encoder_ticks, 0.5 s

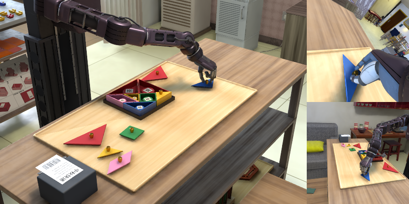R joints 78 -8 -100 52 62 -44 40, 587 177 32, 0 0 -100, 83 55 0, 7, tips 13 25 105, 13 53 106, 5 36 62, -8 34 55, -18 32 50. Torso joints 617. Base. Camera 1377 -1167 838, -54 68 -51, 79 62 -1
2930,1962,905,2637,2753,1544,2502,7,13,25,105,13,53,106,5,36,62,-8,34,55,-18,32,50,617,0,0,2048

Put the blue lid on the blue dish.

2923,1961,911,2633,2744,1544,2500,0,14,32,103,14,42,103,5,36,61,-8,34,54,-18,32,50,617,0,0,2048
